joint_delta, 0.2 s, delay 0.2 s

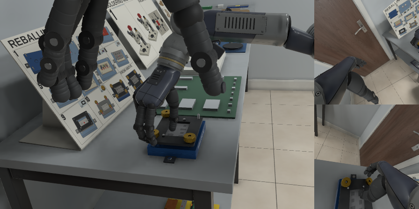R joints -14 13 6 84 28 -74 -54, 466 -49 54, 1 -1 -100, 50 87 0, 50, tips 15 14 124, 24 79 126, 7 79 126, -10 40 66, -22 39 60. L joints -36 75 81 135 -47 -107 -85, 363 290 302, 0 0 -100, -100 0 0, 96, tips 15 12 123, 21 -106 124, 4 -106 125, -13 -107 122, -28 -104 102. Torso joints 641. Base. Camera 272 521 390, 30 -86 -41, -95 -29 -9

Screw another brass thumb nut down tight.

R532501518494515479456491t500500500i500500500m500500500r500499499l500500499 L496500500498499504505500 B500500500
